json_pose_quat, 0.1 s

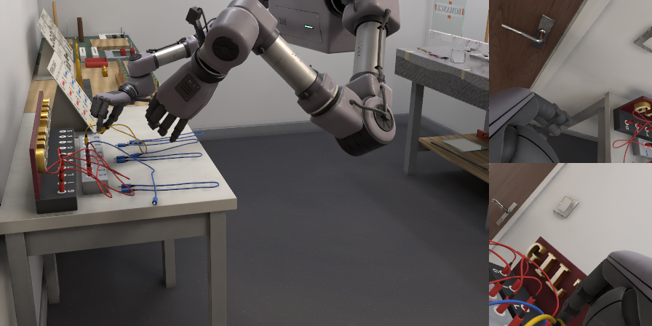R 476 -445 128, 54 27 -80, 69 41 60, 0, tips 13 36 124, 21 57 127, 5 44 65, -12 42 58, -28 39 53. L 498 250 369, -33 -83 -46, -84 3 55, 96, tips 15 12 123, 26 -105 124, 5 -106 125, -16 -106 122, -40 -102 103. Base. Camera 905 1316 648, -43 -84 -34, -89 46 0
{"right": {"position": [0.476, -0.445, 0.128], "rotation": [0.173, 0.476, 0.820, 0.266], "gripper": 0.000, "thumb": [0.013, 0.036, 0.124], "index": [0.021, 0.057, 0.127], "middle": [0.005, 0.044, 0.065], "ring": [-0.012, 0.042, 0.058], "little": [-0.028, 0.039, 0.053]}, "left": {"position": [0.498, 0.250, 0.369], "rotation": [0.502, 0.685, -0.510, 0.136], "gripper": 0.096, "thumb": [0.015, 0.012, 0.123], "index": [0.026, -0.105, 0.124], "middle": [0.005, -0.106, 0.125], "ring": [-0.016, -0.106, 0.122], "little": [-0.040, -0.102, 0.103]}, "base": [0.000, 0.000, 0.000]}

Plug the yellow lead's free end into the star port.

{"right": {"position": [0.492, -0.447, 0.131], "rotation": [0.132, 0.554, 0.773, 0.279], "thumb": [0.015, 0.044, 0.122], "index": [0.021, 0.048, 0.124], "little": [-0.027, 0.039, 0.052]}, "left": {"position": [0.498, 0.250, 0.368]}}
